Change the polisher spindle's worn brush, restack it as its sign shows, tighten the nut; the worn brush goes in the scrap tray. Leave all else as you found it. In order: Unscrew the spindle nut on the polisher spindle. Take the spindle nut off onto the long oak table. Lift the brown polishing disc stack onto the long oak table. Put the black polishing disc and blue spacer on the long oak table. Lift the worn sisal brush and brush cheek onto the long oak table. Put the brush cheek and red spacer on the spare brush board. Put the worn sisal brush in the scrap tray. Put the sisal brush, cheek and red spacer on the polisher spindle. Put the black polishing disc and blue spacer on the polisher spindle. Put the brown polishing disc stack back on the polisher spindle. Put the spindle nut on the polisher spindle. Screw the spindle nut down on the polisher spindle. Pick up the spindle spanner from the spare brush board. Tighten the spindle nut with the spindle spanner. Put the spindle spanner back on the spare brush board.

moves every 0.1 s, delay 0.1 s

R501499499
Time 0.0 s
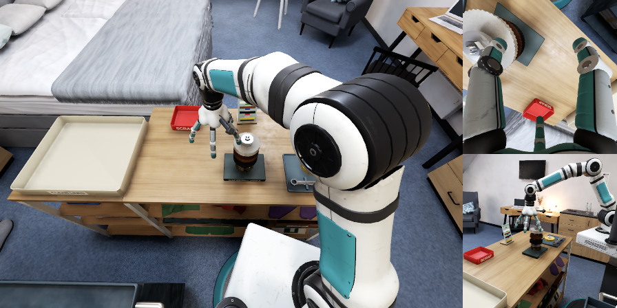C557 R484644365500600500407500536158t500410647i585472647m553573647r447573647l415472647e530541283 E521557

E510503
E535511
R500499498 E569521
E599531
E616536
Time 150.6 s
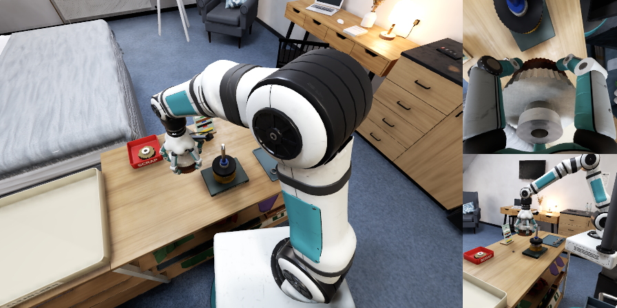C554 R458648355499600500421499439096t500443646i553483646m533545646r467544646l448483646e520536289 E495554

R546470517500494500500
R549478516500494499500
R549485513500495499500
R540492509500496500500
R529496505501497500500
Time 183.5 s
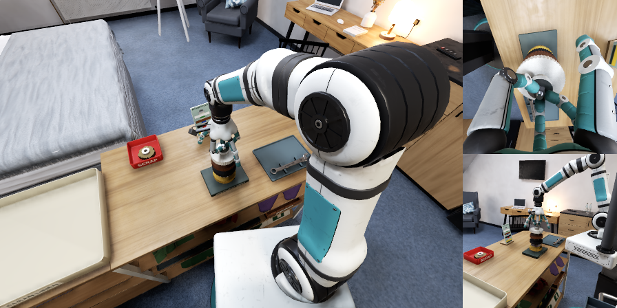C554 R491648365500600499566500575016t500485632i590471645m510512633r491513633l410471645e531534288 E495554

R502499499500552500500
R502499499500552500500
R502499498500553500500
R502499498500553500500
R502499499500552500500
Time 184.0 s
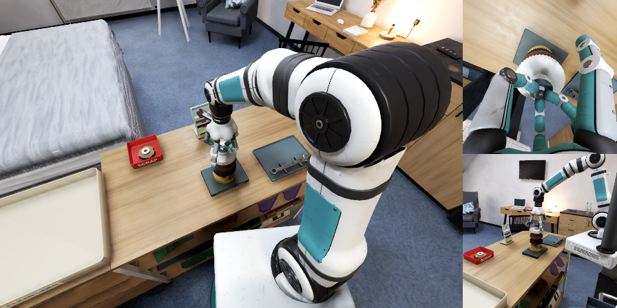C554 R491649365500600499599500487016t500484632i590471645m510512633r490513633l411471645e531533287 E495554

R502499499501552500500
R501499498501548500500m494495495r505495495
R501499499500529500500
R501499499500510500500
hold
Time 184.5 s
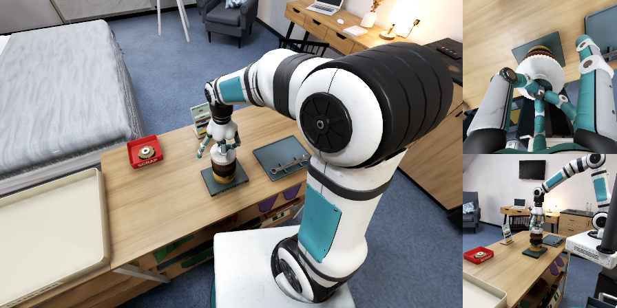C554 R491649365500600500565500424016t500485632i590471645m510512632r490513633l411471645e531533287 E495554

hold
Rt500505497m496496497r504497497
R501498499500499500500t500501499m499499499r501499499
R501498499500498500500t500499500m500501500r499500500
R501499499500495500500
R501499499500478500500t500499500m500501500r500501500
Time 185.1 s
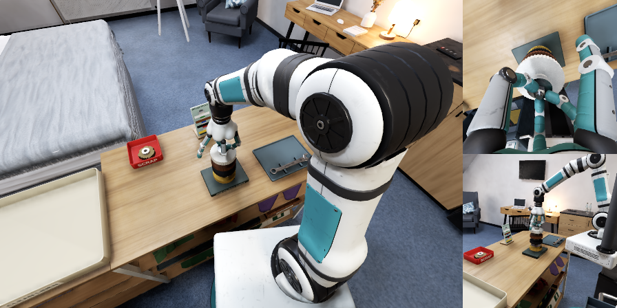C554 R491648365500600500566500425018t500483633i590471645m510513633r489514633l411471645e531533287 E495554

R501499499500459500500m501501499r500501499
R501499499500449500500t500496499m502503499r499503499
R502499499500447501500r498503499
R502499499500447501500
R501499499500448500500t500499500i510496494l489496494
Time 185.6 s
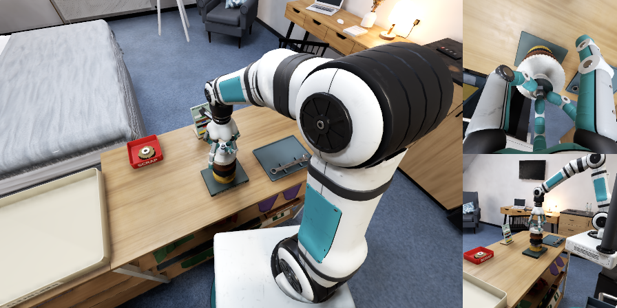C554 R491648365500600500600500495025t500479632i590471645m512516632r488516632l411471645e531533287 E495554

R501499499500448500500t500500501i513496492r500500501l487495492
R501499499500448500500i516495490l487496492
R501499499500447500500i512496491l488496491
R501499499500447500500i510497492l489497491
R501499499500448500500i507498494l492497493
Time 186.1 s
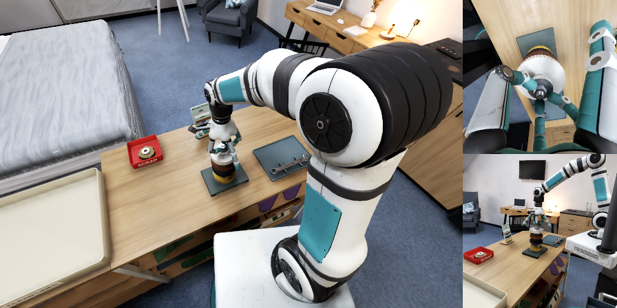C554 R491648365500600500561500579026t500479633i607465634m512517632r487517633l394466635e531533287 E495554

R501499499500448500500
R501499499500447500500i502499498
R502499499500447500500
R502499499500448500500
R501499499500448500500
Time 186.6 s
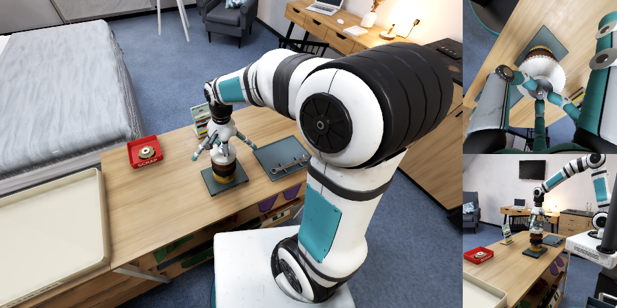C554 R491648365500600500469500595026t500479633i612464629m512517632r487517633l388463630e531533287 E495554

R501499499500448500500
R501499499500448500500
R501498499500447500500
R501498499500447500500
R501499499500448500500
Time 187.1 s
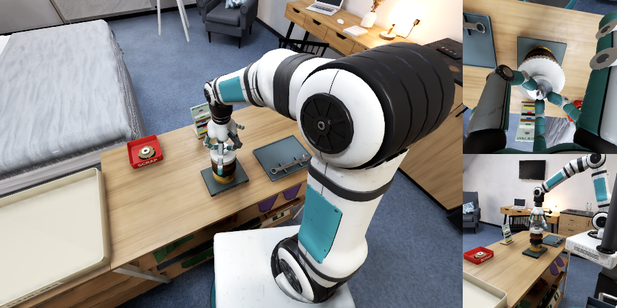C554 R491648365500600500404500528026t500479633i612463629m512517632r487517633l388463630e531533287 E495554

R501499499500448500500
R501499499500447500500
R502499499500447500500
R502499499500448500500
R501499499500448500500
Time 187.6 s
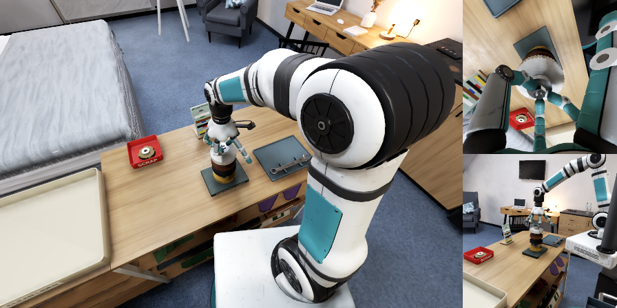C554 R491648365500600500423500436026t500479633i612463629m512517632r487517633l388463630e531533287 E495554

R501499499500448500500
R501499499500448501500
R501499499500447501500
R501499499500452500500
R501499499500471500500
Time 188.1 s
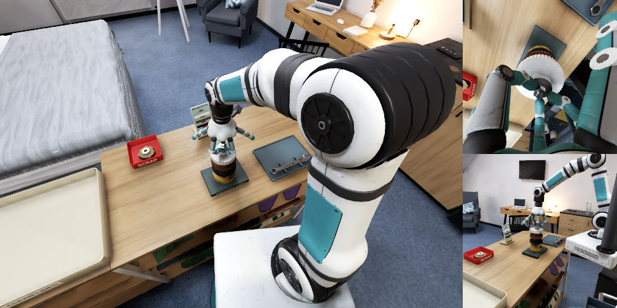C554 R491648365500600500508500400026t500479633i612463629m512517632r487517633l388463630e531533287 E495554

hold
hold
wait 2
Rt500502500m499499501r502498500
R502499499500501500500t500505500m497496501r503496500
Rt500505500m497496500r503496500
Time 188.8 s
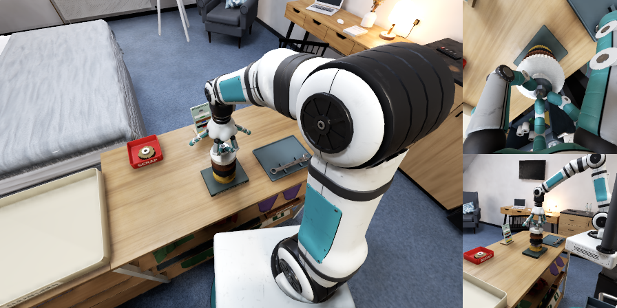C554 R491648365500600500524500403025t500479633i612463629m512517632r488517633l388463630e531533287 E495554

R501499499501505500500t500505500m497495500r503496500
R501499499501523500500t500499499m497495499r503496499
R501499499500542500500m498498499r500499499
R501500499500550500500t500504497i499500501r501497497
R501500500500552500500t500508496i496501504m497497496r503495495l505502504
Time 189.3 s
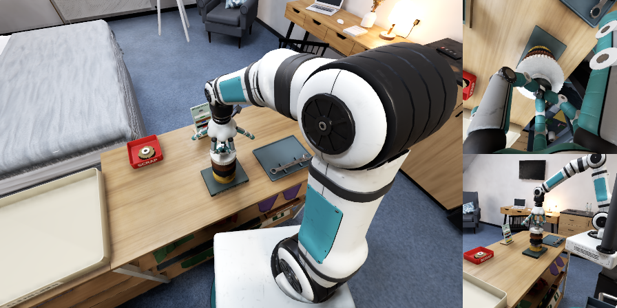C554 R491648365500600500492500400016t500482633i612463629m509511633r491513634l388463630e531533287 E495554

R501499500500553500500t500510494i494502505m496495494r505492494l506502505
R501499500500553500500t500508495i494502505m495495495l506502505
R501499500500552500500i494502505l506502505
R501499500500552500500i494502505l506502505
R501499500500553500500i494502504l506502504
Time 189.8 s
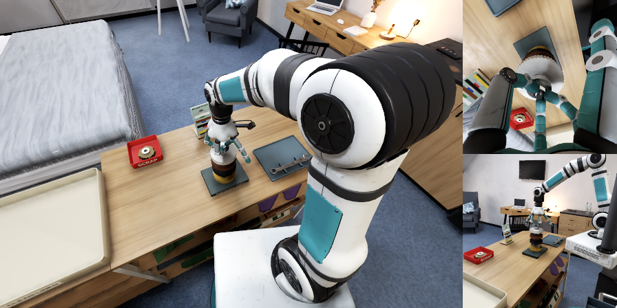C554 R491648365500600500413500450015t500485632i606465635m509512633r492515633l395466635e531533287 E495554

R501499500500553500500i494502504l506502504
R502499500500553500500i494502504l506502504
R502499500500552500500i493502504l507502504
R502499500500552500500i494502504l506502504
R502500500501553500500
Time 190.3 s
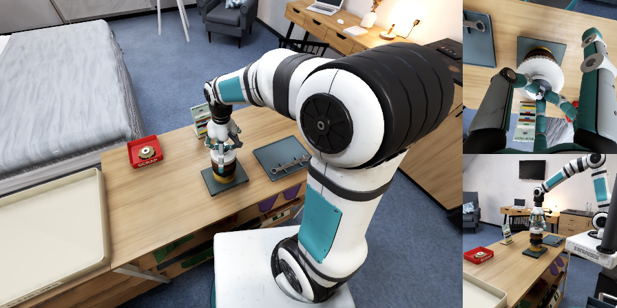C554 R491648365500600500410500543015t500485632i597468642m509512633r492515633l404469642e531533287 E495554

R503500500501553500500i497501502l503501502
R503499500500552500500i499500500m494495495l501500500
R503499500500552500500
R503500499500553500500
R503500499500553500500i498501501m493496494l502501501
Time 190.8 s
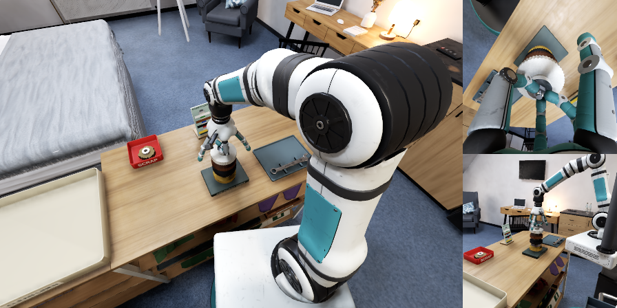C554 R491648365501600500485500599015t500485632i592470644m510511633r492515633l408470644e531533287 E495554

R503499499500553500500
R503499499500552500500
R503499499500552500500
R503499498500553500500
R503500498501553500500
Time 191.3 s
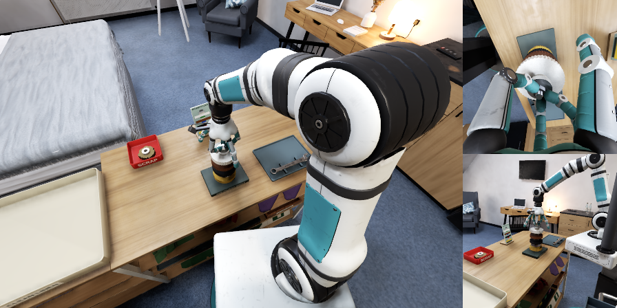C554 R491648365501600499573500568015t500484632i590471645m510511633r492515633l410471645e531534288 E495554

R502500498501553500500
R502499498500552500500
R502499498500552500500
R502500498500553500500
R502499498500553500500t500508494i499500500m493496496r504491493l501500500
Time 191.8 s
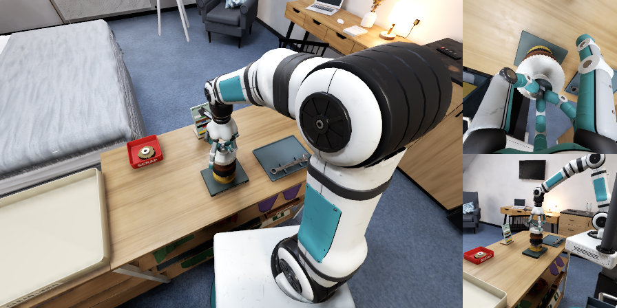C554 R491648365500600500598500478015t500484632i590471645m509512632r492514633l410471645e531533287 E495554

R501499498500548500500
R501499498500529500500
hold
hold
hold
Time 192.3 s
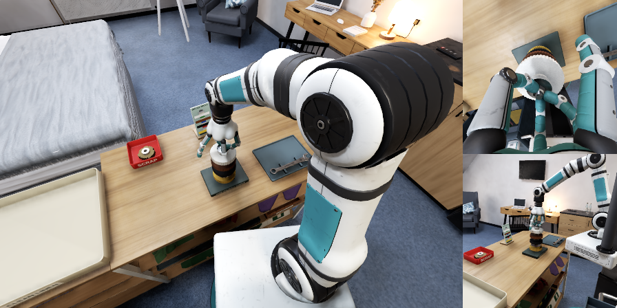C554 R491648365500600500564500423015t500484633i589471645m508512632r491514634l411471645e531533287 E495554

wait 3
Rt500506496m496497497r504493495
R501499498500498500500t500502499m499499499r501498499
Rt500499500m500501500r500501500
R500500498500494500500m501501500r499501500
R500500498500476500500t500499500r499501500
R501500499500457500500t500499500m501501500r499501500
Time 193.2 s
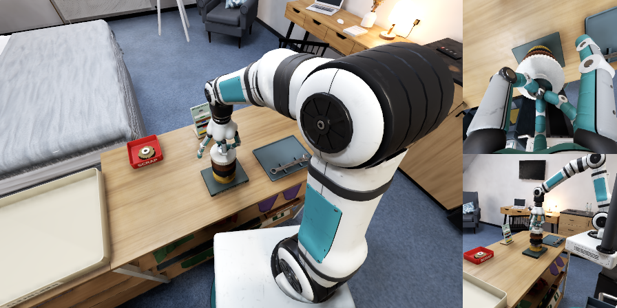C554 R491648365500600500570500429017t500483633i589471645m509513633r491515634l411471645e531533287 E495554

R502499499500448500500t500496500m502503500r498503500
R502499499500446500500t500495500m503504500r497503500
R501499499500446500500r498503500
R501500499500446500500t500499500i510497495r499501500l490497495
R501499500500446501500i513496492r499500499l484495491
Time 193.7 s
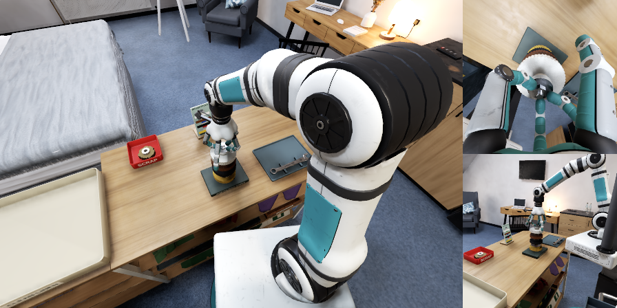C554 R491649365500600500599500517027t500478633i590471645m512517633r488518634l411471645e531533287 E495554

R501499499500446501500i515495490r500499499l484495490
R501499499500446500500t500501500i513496491l488496491
R501499499500445500500i511497492l491497493
R501499499500445500500l494498494
R502499499500446500500i503499497
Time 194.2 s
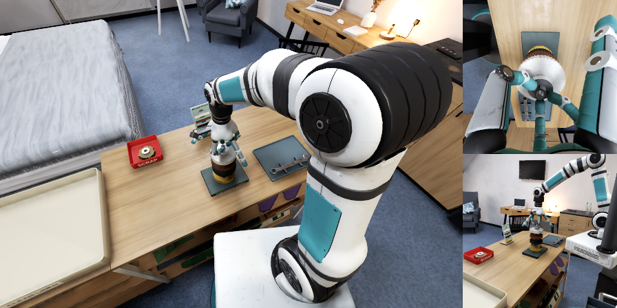C554 R491649365500600500539500592026t500479633i611464631m512517633r488517633l390464631e531533287 E495554

R501499499500446500500l497499497
R501499499500450500500l498499498
R501500499500468500500i503499497
R501500499500488500500l496499496
Rl496499496
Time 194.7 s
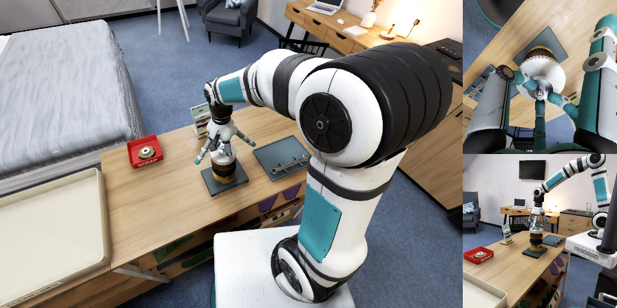C554 R491649365500600500462500593026t500479633i611464631m512517633r488517633l391464632e531533287 E495554

hold
hold
R502499499500501500500t500504500i501500499m498497500r502497500l497499497
Rt500505500m497496500r503495500
R501499499500501500500t500505500m497496500
R501499499500505500500t500505500m500500499r503495500
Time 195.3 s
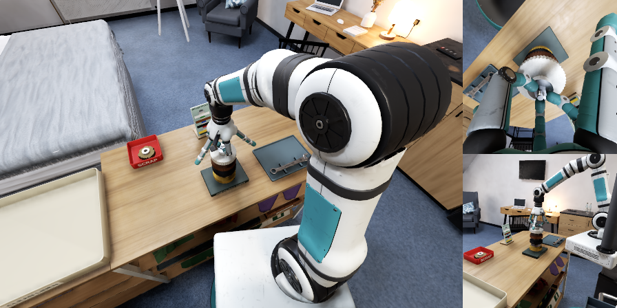C554 R491649365500600500463500593019t500483633i611464631m511515633r490514633l390464631e531533287 E495554

R501499499500524500500t500501499m499499499r501499499
R501499499500543500500t500505496i501499499m496495496r503496496l499500499
R501499499500552500500t500509492i498500502m493491493r506492492l502501502
R501499499501554500500t500514488i495501504m491488490r508489489l505502504
R501499500501554500500i493502506r507490491l506502505
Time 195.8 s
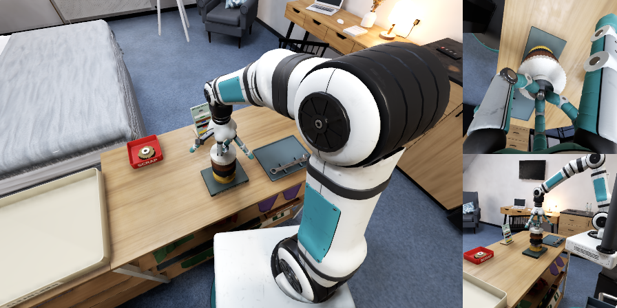C554 R491649365501600499525501597016t500485632i610464632m510514632r491512632l391465633e530534288 E495554

R501499500500554500500i494502505l506502505
R501499500500554500500i494502505l506502505
R502499500500555500500r508490491
R502499500501555500500
R502499500501554500500
